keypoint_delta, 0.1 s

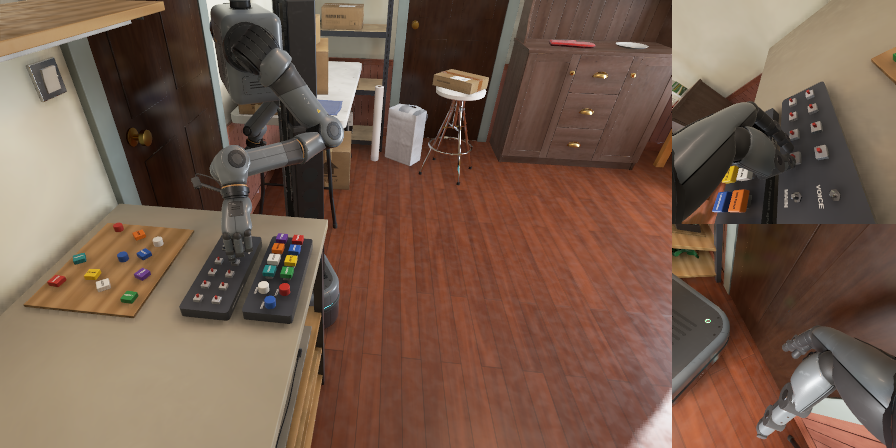R -395 900 1676, 23 97 8, -90 25 -35, 96, tips 17 -13 122, 29 106 123, 6 107 125, -18 107 121. L -236 614 734, 0 100 -5, -23 5 97, 0, tips 17 -36 124, 24 -56 125, 6 -44 75, -13 -40 67. Base. Camera 1468, 0 58 82, 100 -1 0

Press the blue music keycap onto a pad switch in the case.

R500500500 L500494500t500500500i500499500m500500500r500500500 B500500500
